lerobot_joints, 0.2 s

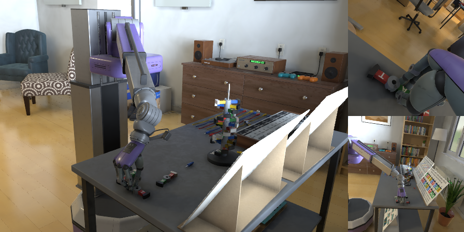R joints 36 71 230 -36 -49 75, 629 -504 16, 10 0 -99, -1 -100 0, 9, tips 15 35 121, 23 59 122, 6 58 123, -8 30 72, -17 31 63. Torso joints 707. Base. Camera 1260 -1090 525, -60 74 -31, 77 63 3
{"j1.pos": 35.8, "j2.pos": 70.9, "j3.pos": 229.5, "j4.pos": -35.8, "j5.pos": -49.4, "j6.pos": 75.4, "grip.pos": 9, "thumb_x.pos": 15.5, "thumb_y.pos": 34.9, "thumb_z.pos": 121.4, "index_x.pos": 23.2, "index_y.pos": 59.2, "index_z.pos": 122.2, "middle_x.pos": 5.7, "middle_y.pos": 57.7, "middle_z.pos": 123.0, "ring_x.pos": -8.5, "ring_y.pos": 30.0, "ring_z.pos": 72.4, "little_x.pos": -16.7, "little_y.pos": 31.3, "little_z.pos": 63.1, "t1.pos": 706.5, "forward.pos": 0.0, "left.pos": 0.0, "turn_left.pos": 0.0}

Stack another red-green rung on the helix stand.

{"j1.pos": 35.8, "j2.pos": 70.9, "j3.pos": 229.6, "j4.pos": -35.8, "j5.pos": -49.4, "j6.pos": 75.4, "grip.pos": 0, "thumb_x.pos": 16.5, "thumb_y.pos": 51.2, "thumb_z.pos": 115.3, "index_x.pos": 22.2, "index_y.pos": 52.9, "index_z.pos": 120.5, "middle_x.pos": 5.4, "middle_y.pos": 46.9, "middle_z.pos": 117.9, "ring_x.pos": -8.5, "ring_y.pos": 29.0, "ring_z.pos": 68.4, "little_x.pos": -15.7, "little_y.pos": 30.3, "little_z.pos": 59.1, "t1.pos": 706.5, "forward.pos": 0.0, "left.pos": 0.2, "turn_left.pos": 0.0}
